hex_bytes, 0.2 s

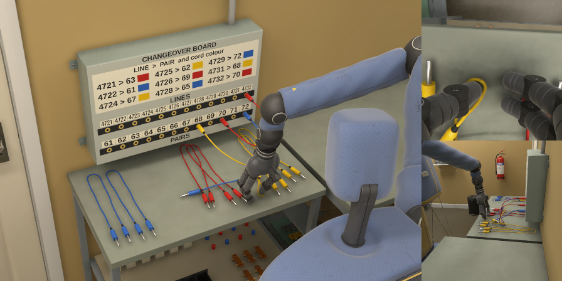R 190 1285 1449, -7 99 13, -89 0 -45, 22, tips 0 -23 176, 15 22 178, -15 22 178. Base. Camera 1312, 2 60 80, 100 -3 0

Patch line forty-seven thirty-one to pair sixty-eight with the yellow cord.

7E77FD75480C8557FED738007F380180080080080080F7FF800800800
